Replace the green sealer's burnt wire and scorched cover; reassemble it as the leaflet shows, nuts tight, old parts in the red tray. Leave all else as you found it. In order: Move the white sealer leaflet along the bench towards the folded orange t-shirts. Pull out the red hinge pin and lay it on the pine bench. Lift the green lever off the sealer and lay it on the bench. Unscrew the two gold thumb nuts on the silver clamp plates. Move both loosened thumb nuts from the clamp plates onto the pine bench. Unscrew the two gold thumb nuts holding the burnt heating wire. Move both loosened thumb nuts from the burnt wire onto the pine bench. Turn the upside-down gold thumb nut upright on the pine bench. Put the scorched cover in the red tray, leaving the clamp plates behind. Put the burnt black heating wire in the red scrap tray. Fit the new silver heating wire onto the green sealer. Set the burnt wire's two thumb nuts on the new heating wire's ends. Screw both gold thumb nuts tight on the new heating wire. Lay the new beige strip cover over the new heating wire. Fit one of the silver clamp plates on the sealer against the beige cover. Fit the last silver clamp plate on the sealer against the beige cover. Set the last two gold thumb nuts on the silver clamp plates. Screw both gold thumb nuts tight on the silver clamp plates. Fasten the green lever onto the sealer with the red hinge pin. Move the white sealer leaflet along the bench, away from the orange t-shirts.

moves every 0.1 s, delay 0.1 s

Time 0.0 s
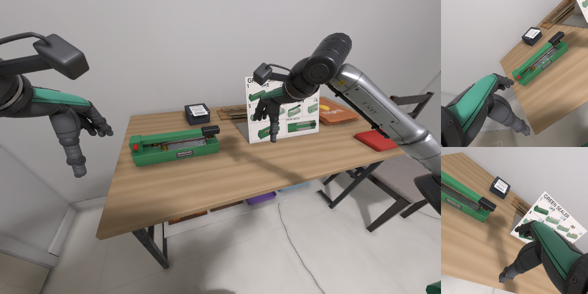C540 R536557345500600501480499598096t515488623i521606624m504606625r487607622l472604602e607549284 L440548306500600500520500402096t515512623i521394624m504394625r487393622l472396602e379533238 E488529

hold
R500497499 L500498499
R500492499e501490498 L500492499e502499501
R500485499e502482496 L500485499e503495501
R501479499501500500500e502474493 L501480499501500500500e504488499
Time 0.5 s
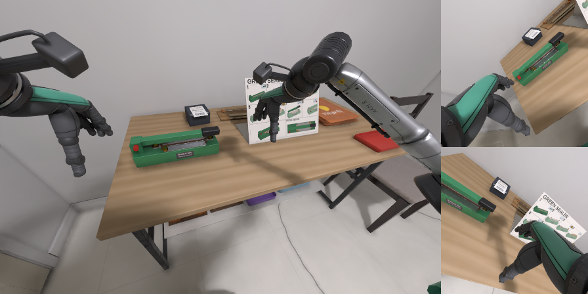C539 R536557346500600501480499598096t515488623i521606624m504606625r487607622l472604602e607550285 L440548307500600500520500402096t515512623i521394624m504394625r488393622l472396602e379535239 E488529

R500477498e501472493 L501477498e504484498
R500472499e500469494 L500472499e505481499
R500471500e499470496 L500471500e505480500
R500474500e499473496 L500474500e505481500
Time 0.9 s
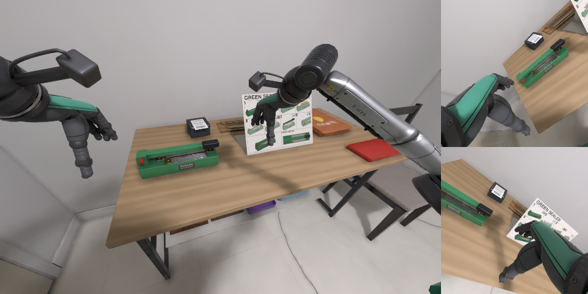C536 R534558352500600502479499598096t515488623i521606624m504606625r487607622l472604602e605548289 L439549312500600501520501402096t515512623i521394624m504394625r488393622l472396602e380540244 E488529

R500478500e500475495 L500478500e504482498
R500479500e500475495 L500479500e504481497
R500476500e500474495 L500476500e504480498
R500476500e500474496 L500476500e504480498
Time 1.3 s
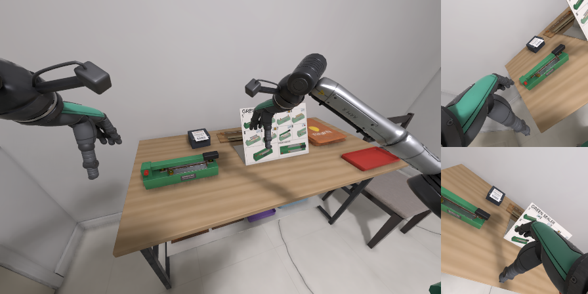C534 R533559355500600501479499598096t515488623i521606624m504606625r487607622l472604602e604550291 L438550316500600501520501402096t515512623i521394624m504394625r488393622l472396602e381544247 E488529

R500480500e500476496 L500480500e503481497
R500481500e500477496 L500481500e503482498
R500480500e500477497 L500480500e503483499
R500481500e499479497 L500480501e503484500
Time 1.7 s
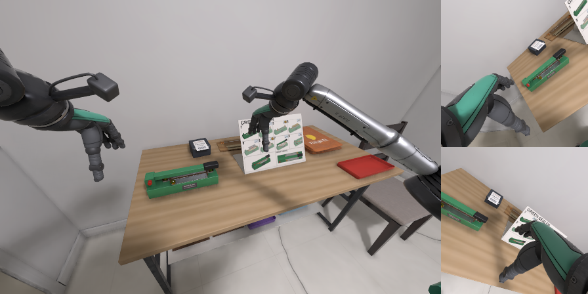C533 R533560359500600501479499598096t515488623i521606624m504606625r487607622l472604602e603550293 L437551319500600501520501402096t515512623i521394624m504394625r487393622l472396602e381546250 E488529

R500482500e499480497 L500481501e503484499
R500480501e499478497 L500481500e503483499
R500481500e500477497 L500481500e503484499
R500482500e500478497 L500482500e503485500
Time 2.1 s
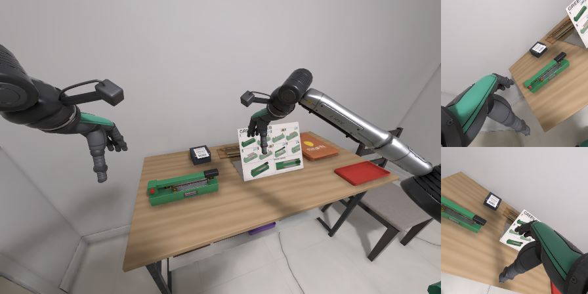C531 R532561362500600501479499598096t515488623i521606624m504606625r487607622l472604602e602550294 L436552322500600501520501402096t515512623i521394624m504394625r488393622l472396602e382548252 E488529

R500483500e500479497 L500482500e504486500
R500484501e500479497 L500485500e503486499
R500488501e501481497 L500489501e503489499
Re501489498 L500495500e503497500
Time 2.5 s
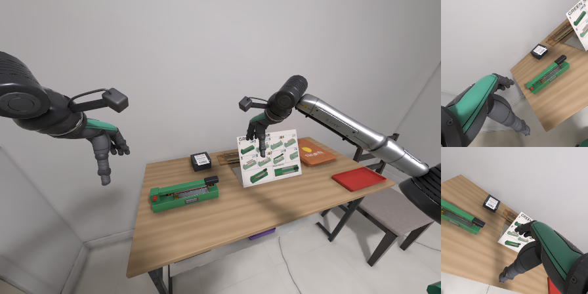C530 R531563364500600501479499598096t515488623i521606624m504606625r487607622l472604602e602550295 L436554324500600501520501402096t515512623i521394624m504394625r488393622l472396602e383551254 E488529

R500499500499500500500 L500498500e503502502
R500500500
hold
hold
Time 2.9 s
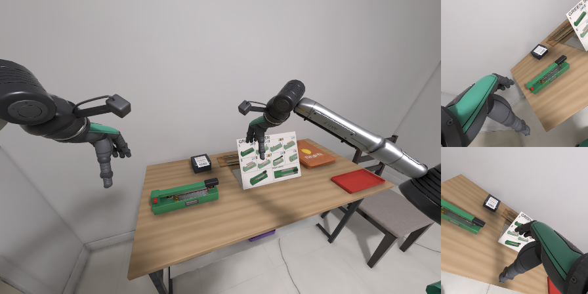C530 R532565364500600500479500598096t515488623i521606624m504606625r487607622l472604602e602549295 L436556325500600501520501402096t515512623i521394624m504394625r487393622l472396602e384552254 E488529

hold
B501497502
B502491505
B504483510
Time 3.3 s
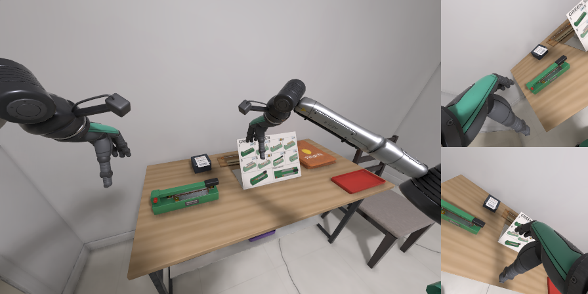C530 R532564365500600501479499598096t515488623i521606624m504606625r487607622l472604602e603549295 L436555325500600501520501402096t515512623i521394624m504394625r487393622l472396602e384552255 E488529

B506475515
B508466520
B510458524
B512452528
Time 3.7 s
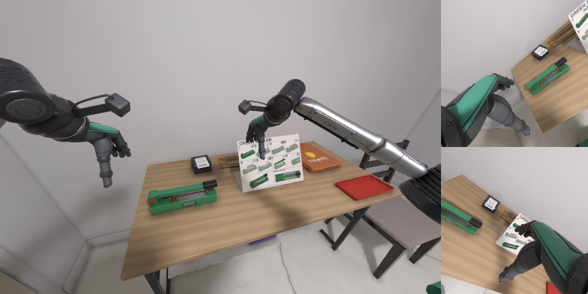C530 R532564364500600501479499598096t515488623i521606624m504606625r487607622l472604602e601549294 L436555325500600501520501402096t515512623i521394624m504394625r487393622l472396602e383552255 E488529

B513447532
L501500501 B514442535
B516437538
B517434539
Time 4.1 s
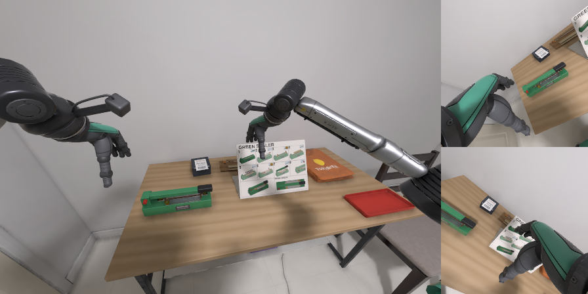C530 R532564364500600501479499598096t515488623i521606624m504606625r487607622l472604602e600549293 L436555325500600501520501402096t515512623i521394624m504394625r487393622l472396602e382552255 E488529

B518432541
B518431541
B518430541
B517432540
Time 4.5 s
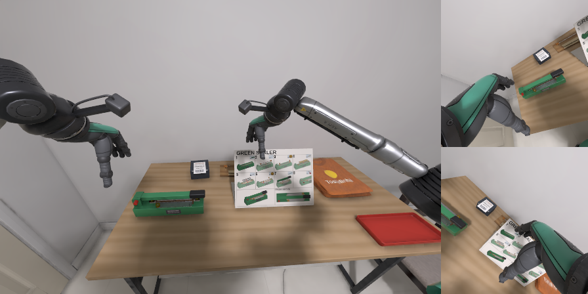C530 R532565364500600501479499598096t515488623i521606624m504606625r487607622l472604602e599549293 L436555325500600501520501402096t515512623i521394624m504394625r488393622l472396602e380552255 E488529

B517434539
B516438537
B515442535
B513447532
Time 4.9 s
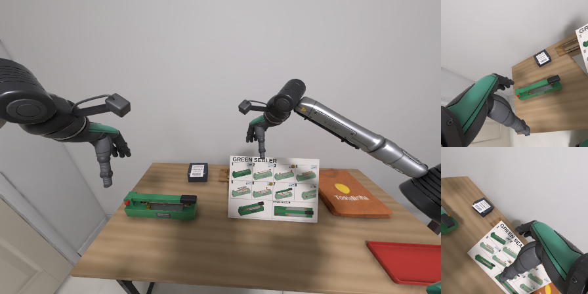C530 R531565364500600501479499598096t515488623i521606624m504606625r487607622l472604602e600549293 L436555325500600501520501402096t515512623i521394624m504394625r488393622l472396602e381552255 E488529

B511453528
B509460523
B508467519
B506475515
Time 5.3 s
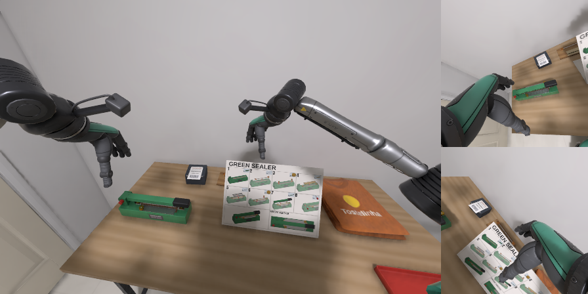C530 R531565364500600500479500598096t515488623i521606624m504606625r487607622l472604602e600549294 L436555325500600501520501402096t515512623i521394624m504394625r488393622l472396602e382552254 E488529

B504484510
B502492504
hold
hold
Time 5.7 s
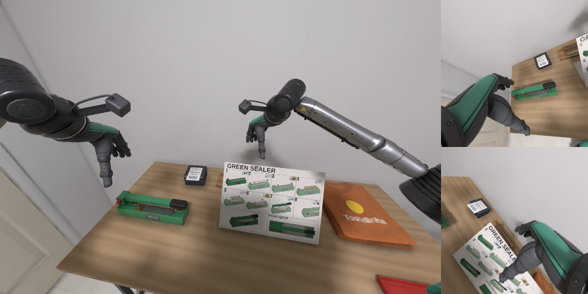C530 R531565364500600500479500598096t515488623i521606624m504606625r487607622l472604602e601549295 L436555325500600501520501402096t515512623i521394624m504394625r488393622l472396602e383552254 E488529

hold
hold
hold
hold
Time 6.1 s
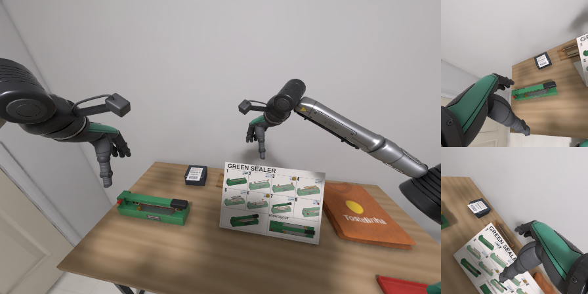C530 R532564364500600501479499598096t515488623i521606624m504606625r487607622l472604602e602549295 L436555325500600501520501402096t515512623i521394624m504394625r487393622l472396602e384552255 E488529

hold
hold
R506505505497503500500t500504501i500496501m500496500r500496500l500497502
R513512511493505500500t500510501i500490501m500490500r500490500l500493504
